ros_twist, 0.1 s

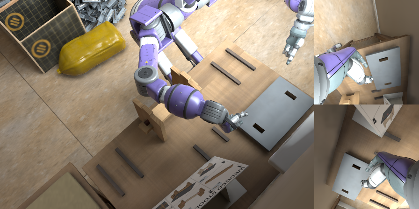R 649 -227 173, 20 89 -41, 0 -42 -91, 19, tips 15 23 124, 15 71 125, 7 43 74, -10 40 66. L 613 121 168, 30 -89 -35, 17 -31 93, 20, tips 15 -23 124, 15 -71 125, 6 -44 74, -10 -40 66. Base. Camera 880 -723 1332, -40 23 -89, 68 72 -12

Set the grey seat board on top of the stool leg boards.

right_twist: {linear: {x: 0.100, y: -0.010, z: -0.213}, angular: {x: 0.00, y: 0.00, z: 0.00}}
right_gripper: {position: 0.019}
right_thumb: {thumb_x: 0.000, thumb_y: 0.000, thumb_z: 0.000}
right_index: {index_x: 0.000, index_y: 0.000, index_z: 0.000}
right_middle: {middle_x: 0.000, middle_y: 0.000, middle_z: 0.000}
right_ring: {ring_x: 0.000, ring_y: 0.000, ring_z: 0.000}
left_twist: {linear: {x: 0.163, y: 0.026, z: -0.188}, angular: {x: 0.22, y: -0.36, z: 0.03}}
left_gripper: {position: 0.020}
left_thumb: {thumb_x: 0.000, thumb_y: 0.000, thumb_z: 0.000}
left_index: {index_x: 0.000, index_y: 0.000, index_z: 0.000}
left_middle: {middle_x: 0.000, middle_y: 0.000, middle_z: 0.000}
left_ring: {ring_x: 0.000, ring_y: 0.000, ring_z: 0.000}
cmd_vel: {linear: {x: 0.000, y: 0.000}, angular: {z: 0.00}}
